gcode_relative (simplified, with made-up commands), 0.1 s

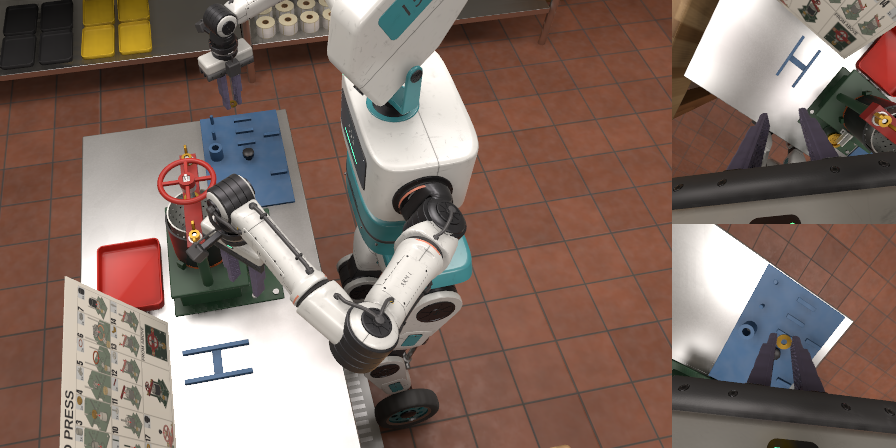R 362 -425 144, 0 -1 -100, -92 -40 0, 22. L 400 220 304, 0 0 -100, 69 -72 0, 47. Base. Camera 388 879 1409, -13 -56 -82, -98 22 1

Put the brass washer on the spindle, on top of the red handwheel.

T1 G91 G1 X5.8 Y17.9 Z12.9 A0.2 B0.0 C3.8 S14.9
